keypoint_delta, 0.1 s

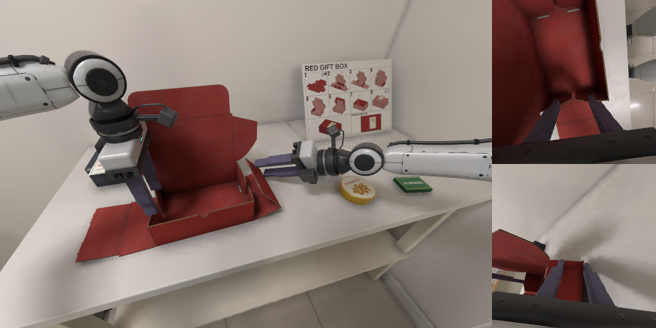R 52 356 422, -78 46 42, 56 81 15, 43. L -216 327 285, -1 100 1, 25 1 -97, 64. Base. Head -16 39. Camera 411, 0 63 78, 100 0 0

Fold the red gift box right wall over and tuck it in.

R486495491503504501497496499 L500513500500501507501499498 B500500500
